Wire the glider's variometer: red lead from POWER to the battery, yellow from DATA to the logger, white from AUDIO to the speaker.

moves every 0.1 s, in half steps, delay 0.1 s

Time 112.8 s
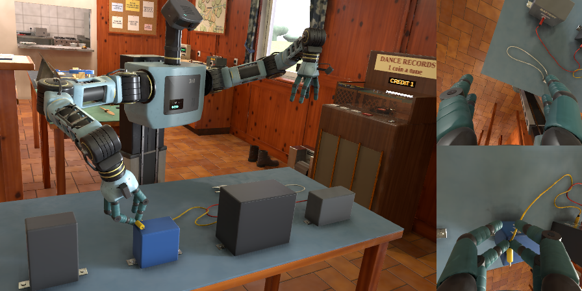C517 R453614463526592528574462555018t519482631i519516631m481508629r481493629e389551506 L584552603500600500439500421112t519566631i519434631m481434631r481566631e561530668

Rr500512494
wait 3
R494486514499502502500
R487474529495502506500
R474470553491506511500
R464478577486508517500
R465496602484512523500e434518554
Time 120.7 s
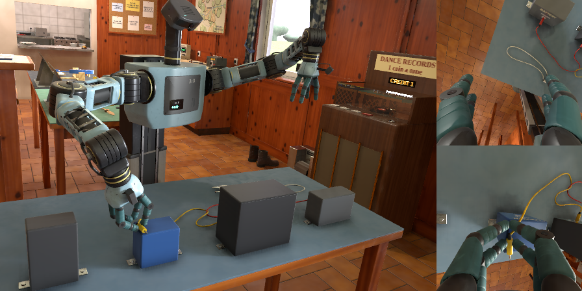C517 R456613456522592531573463558000t519494630i519507630m481512631r481489631e400552501 L584552603500600500439500421112t519566631i519434631m481434631r481566631e561530668

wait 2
Rt500501500i500498499m500494498r500505498
Rt500497500i500502500m500498499r500501499
R499498502t500493501i500507501m500501500r500497500
Rt500492501i500508501m500503500r500496500
Rr500496500
Rr500498500
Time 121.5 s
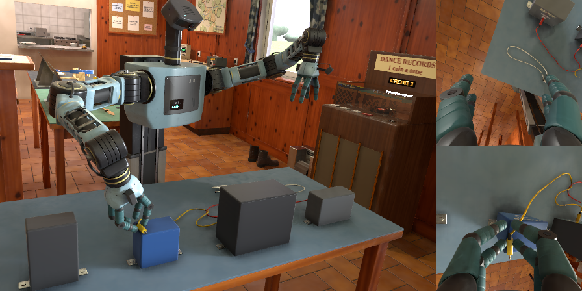C517 R456613456523592531573463558008t519487631i519512631m481514631r481487631e400552501 L585552603500600500439500421112t519566631i519434631m481434631r481566631e561530668

hold
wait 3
R498498507498502501500
R494500514498504499500
R492502521497508497500
R488502524494508495500
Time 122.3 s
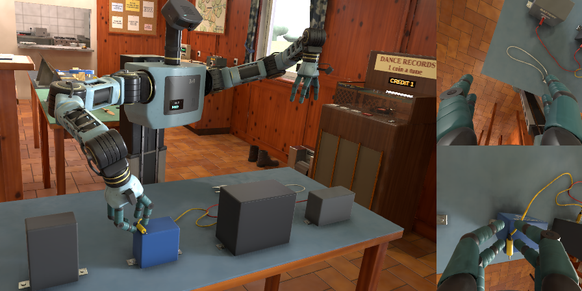C517 R456614456523592531573463558014t519485631i519515631m481515631r481485631e399552501 L585552603500600500439500421112t519566631i519434631m481434631r481566631e561530668

R490502522496508495500
hold
hold
R499498504
hold
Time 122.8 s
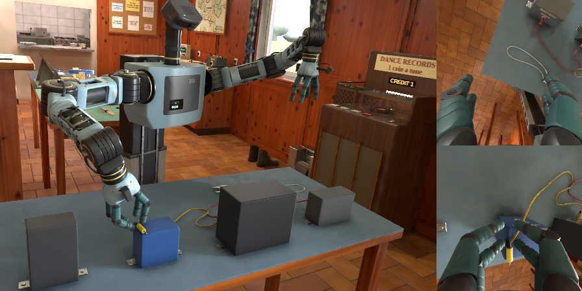C517 R455614459526592528575462555014t519485631i519515631m481515631r481485631e393552504 L584551603500600500439500421112t519566631i519434631m481434631r481566631e561530668

hold
Rt500497500i500502500m500493500r500509499
Rm500485494r500515494
Ri500501500m500485494r500515494
Rm500486493r500514493
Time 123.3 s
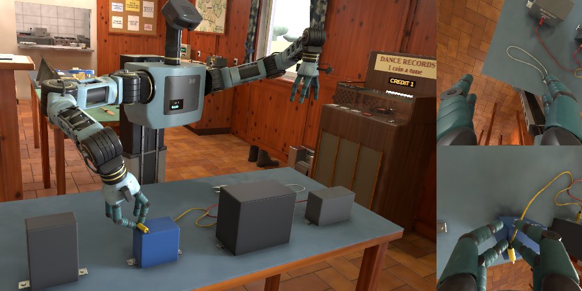C517 R454614459527592528575462555018t519482631i519517631m481510630r481491630e393552504 L584552603500600500439500421112t519566631i519434631m481434631r481566631e561530668

Rm500486493r500514493
hold
hold
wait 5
R494486514497502503500
R484476532495506504500
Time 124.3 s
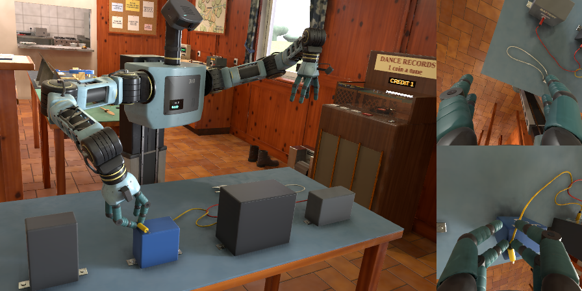C517 R454614459526592528575462555019t519482631i519517631m481510630r481492630e392552504 L584552603500600500439500421112t519566631i519434631m481434631r481566631e561530668

R469472559488510510500
R458478587483516513500
R455492613476522519500e405512575 Le501500496
R466510628474526524500
R499538621474530526500
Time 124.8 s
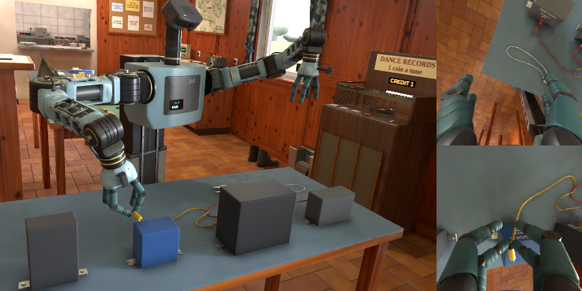C517 R449611470522596518581472552019t519482631i519517631m481510630r481492630e380552512 L584551603500600500439500421112t519566631i519434631m481434631r481566631e561530668

R537566600476530526500
R553582562478528525500
R551586527483524521500
R534572503487516514500
R519556493
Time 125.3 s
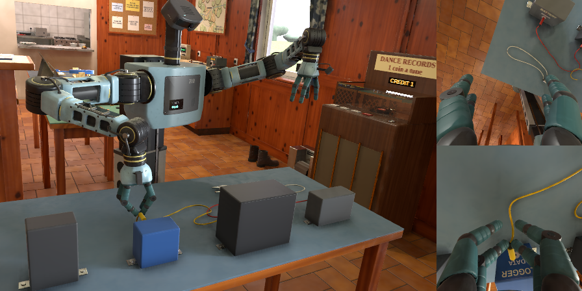C517 R453623487506600498593495538019t519482631i519517631m481510630r481492629e379552513 L585552603500600500439500421112t519566631i519434631m481434631r481566631e561530668

R509534493
hold
R500504500500500500500
hold
hold
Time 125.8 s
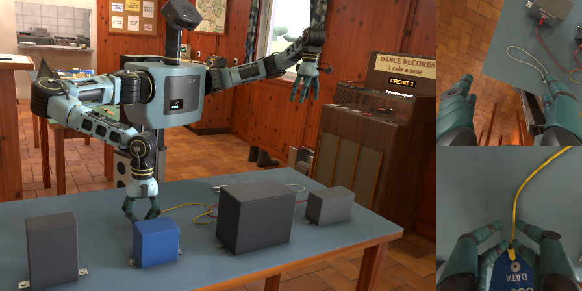C517 R455630485503600495594499534019t519482631i519517631m481510630r481492629e384553509 L584551603500600500439500421112t519566631i519434631m481434631r481566631e561530668

hold
hold
hold
hold
hold
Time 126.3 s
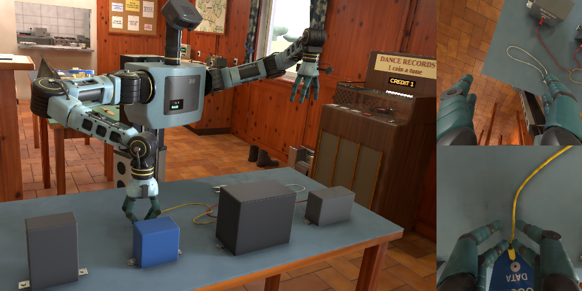C517 R455630485502600496594499534019t519482631i519517631m481510630r481492629e384553509 L584552603500600500439500421112t519566631i519434631m481434631r481566631e561530668

hold
hold
hold
hold
hold
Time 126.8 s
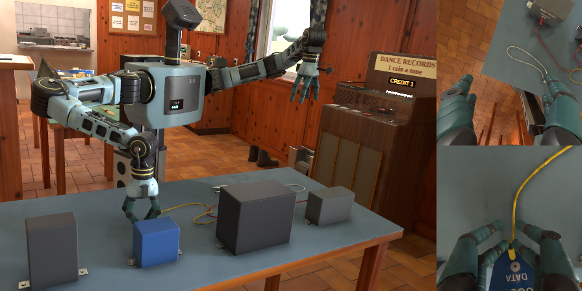C517 R455630485502600496594499534019t519482631i519517631m481511630r481492629e384553509 L585552603500600500439500421112t519566631i519434631m481434631r481566631e561530668

hold
hold
hold
hold
hold
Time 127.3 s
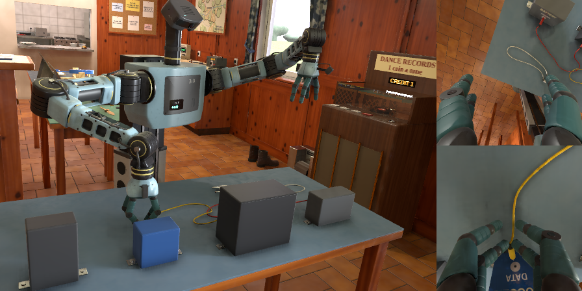C517 R455630485502600496594499534019t519482631i519517631m481511630r481492629e384553509 L585552603500600500439500421112t519566631i519434631m481434631r481566631e561530668

R502500499493498496500
R504502499485498492500
R504502499481498491500
R502502499483498492500
hold
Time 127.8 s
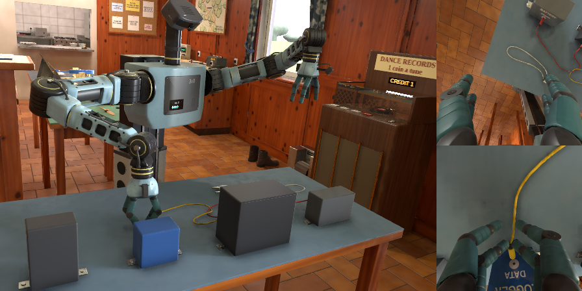C517 R456631485506599489594498535019t519482631i519517631m481511630r481492629e383553510 L585552603500600500439500421112t519566631i519434631m481434631r481566631e561530668

hold
hold
R501500502499500498500
hold
hold
R499498502
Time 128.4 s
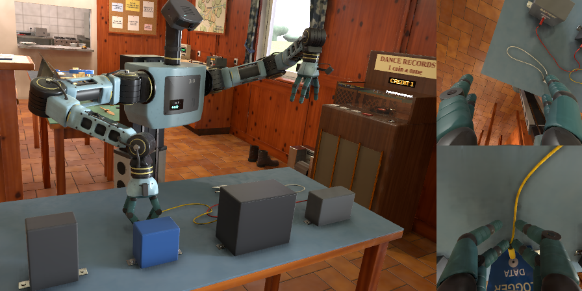C517 R456631485508599486593498536019t519482631i519517631m481511630r481493629e381553511 L585552603500600500439500421112t519566631i519434631m481434631r481566631e561530668

hold
hold
hold
hold
hold
hold
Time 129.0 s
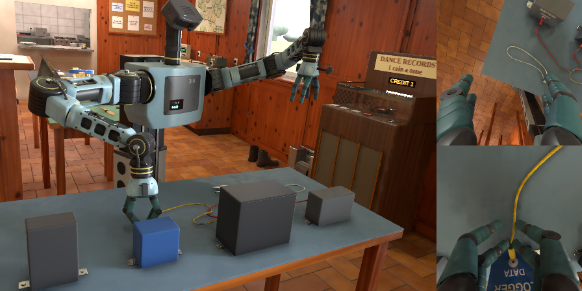C517 R456631485508599486593497536019t519482631i519517631m481511630r481493629e381553511 L585552603500600500439500421112t519566631i519434631m481434631r481566631e561530668

hold
hold
hold
hold
hold
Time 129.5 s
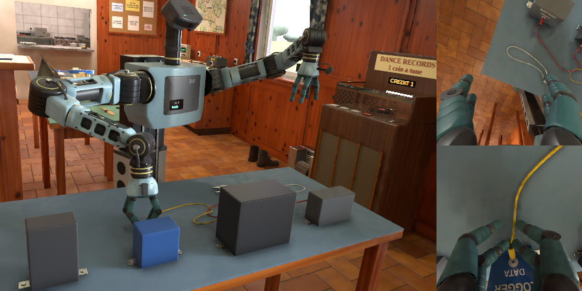C517 R456631485508599486593497536019t519482631i519517631m481511630r481493629e381553511 L585552603500600500439500421112t519566631i519434631m481434631r481566631e561530668

hold
hold
hold
R498500501495500497500
R498500499491498496500
hold
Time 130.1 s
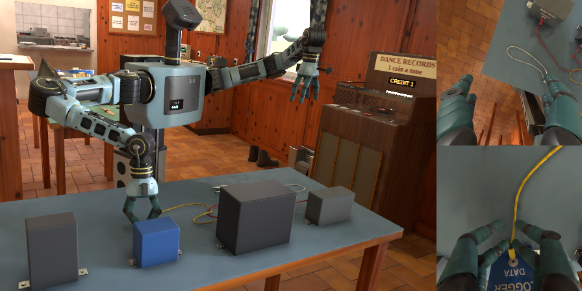C517 R456631484509598485593497536019t519482631i519517631m481511630r481493629e381553511 L585552603500600500439500421112t519566631i519434631m481434631r481566631e561530668

R499500498
R501500498
R503500495
R503498495
R503498495
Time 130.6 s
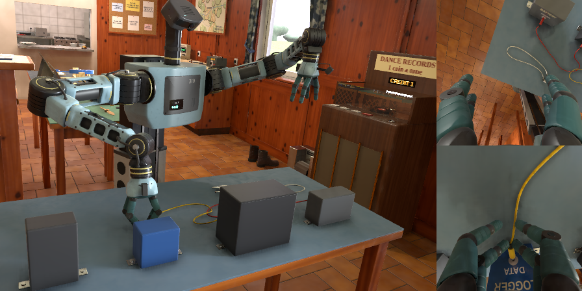C517 R457631484510598482593497536019t519482631i519517631m481511630r481493629e381553512 L585552603500600500439500421112t519566631i519434631m481434631r481566631e561530668

hold
hold
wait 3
R500500500
hold
hold
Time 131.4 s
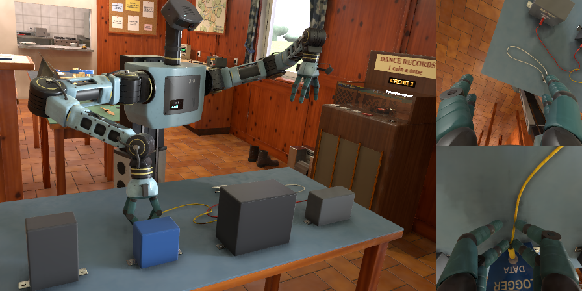C517 R457631483510598482593497536019t519482631i519517631m481511630r481493629e381553511 L585552603500600500439500421112t519566631i519434631m481434631r481566631e561530668

hold
R501500496498500499500
R504500493
R505500488
R507498488
R508498485
R508500485
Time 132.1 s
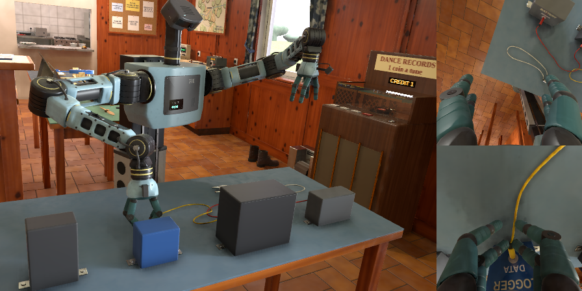C517 R457631482510598481593497536019t519482631i519517631m481511630r481493629e382553511 L584551604500600500439500421112t519566631i519434631m481434631r481566631e561530668

R510498483
R509498481
R509498481
hold
hold
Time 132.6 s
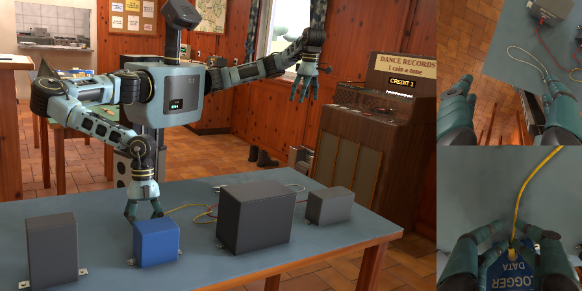C517 R458631480510598481593498536019t519482631i519517631m481511630r481492629e384553510 L584551604500600500439500421112t519566631i519434631m481434631r481566631e561530668

hold
R502500493
R499500498
R499498502
R497498505
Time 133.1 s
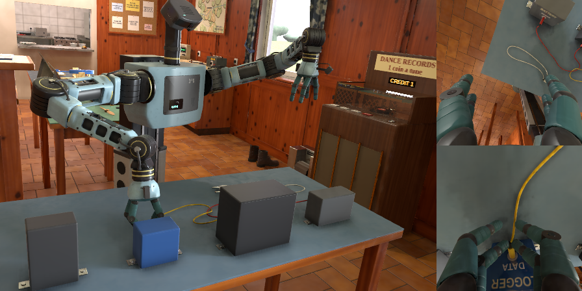C517 R458631480510598481593498537019t519482631i519517631m481511630r481492629e384553510 L584551604500600500439500421112t519566631i519434631m481434631r481566631e561530668

R497498505
R497498505
hold
hold
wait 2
R497498505
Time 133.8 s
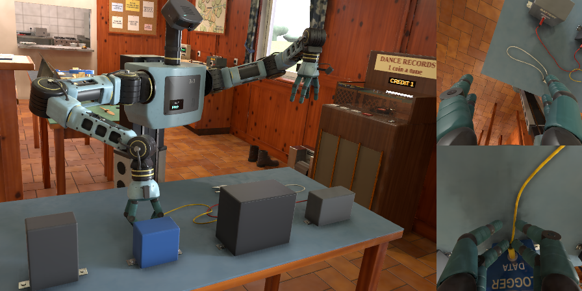C517 R458631480510598481593497536019t519482631i519517631m481511630r481493629e383553510 L585552603500600500439500421112t519566631i519434631m481434631r481566631e561530668

R495498506
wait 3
R497498503t500499500i500502500m500510501r500486503
Rm500511501r500484503
R499498502m500512501r500482503
Rm500505500r500494500
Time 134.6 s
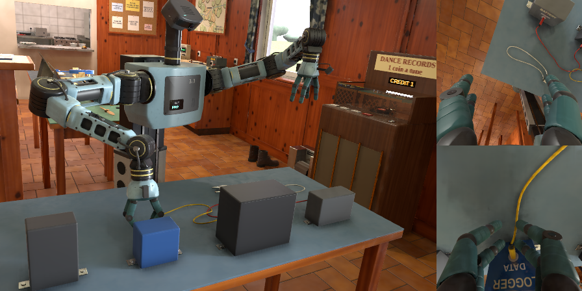C517 R458631481510598481593497536021t519481631i519518631m481518631r481482631e382553511 L584551603500600500439500421112t519566631i519434631m481434631r481566631e561530668

Rm500499500r500501500
R501498502
R496480507r500503500
R494460516500502500500
R496436530502510499500
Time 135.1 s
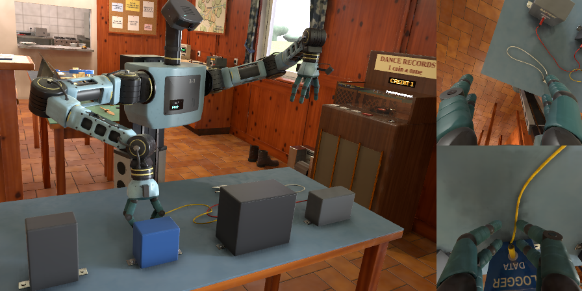C517 R458630481510598481593497536021t519481632i519519631m481519631r481480631e382553511 L585552603500600500439500421112t519566631i519434631m481434631r481566631e561530668

R506424548504522501500
R529430573507538502500
R554446593509550504500
R575466608514558504500
R587482612513560502500e606496434
